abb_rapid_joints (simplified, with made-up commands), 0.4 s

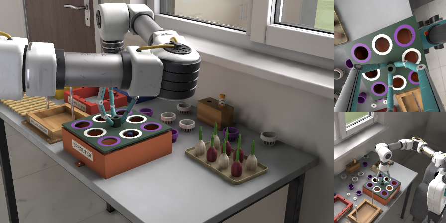R joints 90 28 -79 101 -96 98 122, 492 -14 102, 0 0 -100, -64 77 0, 23, tips 0 -17 199, 16 10 199, -16 10 199. Torso joints 253. Base. Camera -128 -1004 605, 59 72 -38, 78 -63 0
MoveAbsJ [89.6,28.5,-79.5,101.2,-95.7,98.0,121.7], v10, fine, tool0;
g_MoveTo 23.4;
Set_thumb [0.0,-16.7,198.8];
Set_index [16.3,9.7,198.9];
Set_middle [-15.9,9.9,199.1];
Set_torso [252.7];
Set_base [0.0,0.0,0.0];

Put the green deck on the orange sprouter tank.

MoveAbsJ [89.0,28.6,-79.8,101.2,-96.2,97.4,121.1], v20, fine, tool0;
g_MoveTo 28.7;
Set_thumb [0.0,-19.9,199.2];
Set_index [18.9,11.7,199.2];
Set_middle [-18.4,11.5,199.5];
Set_base [0.1,0.1,0.0];
